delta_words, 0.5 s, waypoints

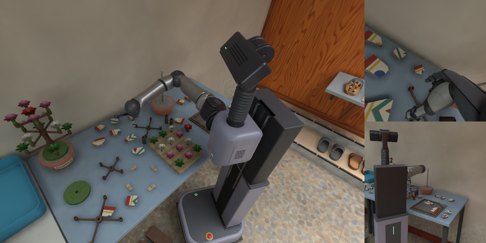R -241 768 792, 1 100 -1, -19 1 98, 50, tips 12 -3 105, 12 82 105, 5 36 62, -8 33 55. Base. Camera 867, 3 69 72, 100 -5 0

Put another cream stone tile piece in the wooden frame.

R left 39 down 19 away 132 cw 21 close 1t500501500i500500500m500501499r500500500 B500500500
